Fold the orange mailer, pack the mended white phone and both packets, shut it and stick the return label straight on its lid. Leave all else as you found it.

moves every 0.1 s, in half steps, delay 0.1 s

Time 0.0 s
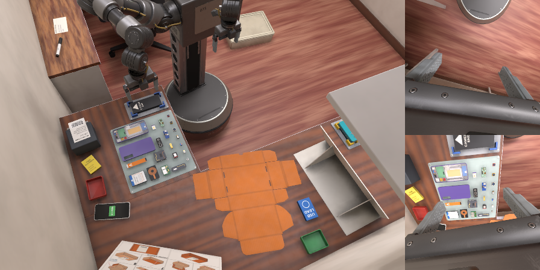C563 R449771431500600500585500552110e411693482 L539776506500600500586500552110e594691535

hold
R500496500 L500496500
R500484500e500484500 L500484500e500484500
R501468501e500468500 L501468501e500468500
R501456501e501458501 L501456501e501458501
R500446503e504454504 L500448503e500454506
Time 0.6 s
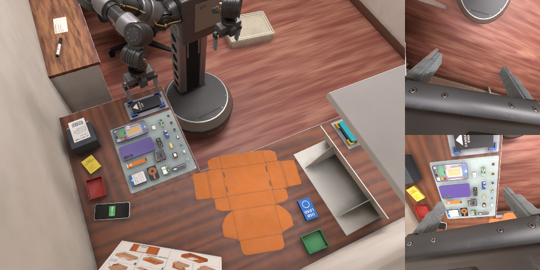C563 R449766431500600500585500552110e412690482 L539771505500600500586500552110e594687535

R500452500e503456503 L500452500e498456504
R500460500e500460500 L500460500e500460500
R500462500e500460500 L500462500e499460499
R500462500e499460499 L500462500e500460497
R500458500e499460499 L500460500e501458499
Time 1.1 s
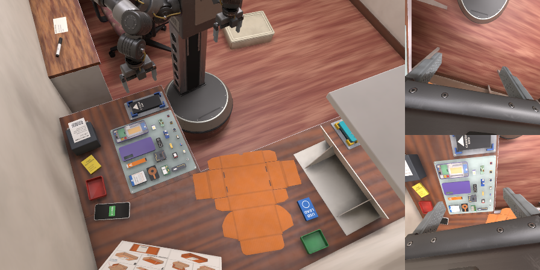C563 R449754431500600500585500552110e412678483 L538758506500600500586500552110e594675536

R501458501e499460499 L501460501e500460500
R501460501e500460500 L501460501e500460500
R500468500e497464497 L500468500e502464496
R500482500e496474496 L500482500e500476492
hold
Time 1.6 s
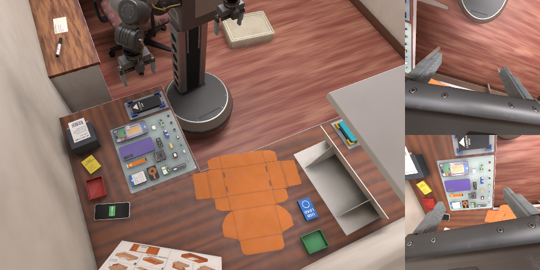C563 R449744431500600500585500552110e412667482 L539749506500600500586500552110e594664535

hold
R500498500 L500498500
hold
hold
B503500501
